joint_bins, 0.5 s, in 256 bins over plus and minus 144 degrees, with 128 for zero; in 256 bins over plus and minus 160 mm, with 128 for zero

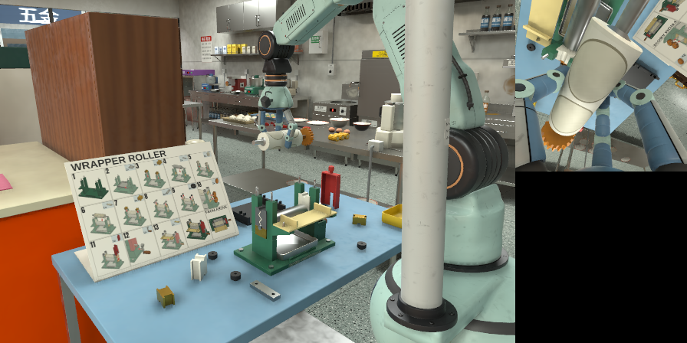R joints 4 18 95 1 63 -5, 490 -36 293, -1 0 -100, 100 1 -1, 26, tips 0 -47 146, 6 6 147, -5 6 147. Torso joints 310. Base. Camera -286 672 501, 74 -61 -27, -64 -77 0

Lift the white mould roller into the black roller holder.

131 144 109 128 131 125 48 128 128 128 128 128 128 128 128 128 128 128 128 128
